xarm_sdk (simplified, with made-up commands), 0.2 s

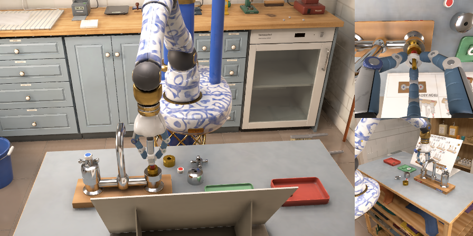R 542 -126 976, 1 0 -100, 51 86 1, 25, tips 0 -21 146, 18 10 146, -17 10 146. Base. Camera 1412 -102 1616, -86 5 -51, 6 100 -1
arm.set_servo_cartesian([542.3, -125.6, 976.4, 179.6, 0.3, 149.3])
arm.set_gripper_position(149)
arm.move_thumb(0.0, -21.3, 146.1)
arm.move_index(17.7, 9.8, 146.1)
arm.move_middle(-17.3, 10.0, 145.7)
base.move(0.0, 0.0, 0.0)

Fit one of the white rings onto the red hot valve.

arm.set_servo_cartesian([542.7, -125.1, 969.8, 179.6, 0.4, 149.3])
arm.set_gripper_position(57)
arm.move_thumb(0.0, -16.1, 143.9)
arm.move_index(11.6, 6.3, 143.8)
arm.move_middle(-10.9, 6.4, 142.9)
base.move(-0.1, 0.0, 0.0)
